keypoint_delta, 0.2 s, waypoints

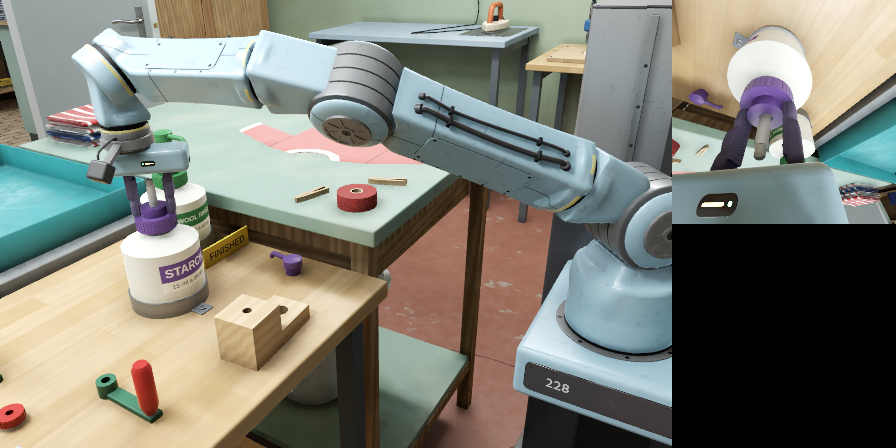R -294 319 757, 0 100 -1, -99 0 -16, 37. Base. Camera 475, -2 43 90, 100 4 0

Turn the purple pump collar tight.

R500500508465500486538500515
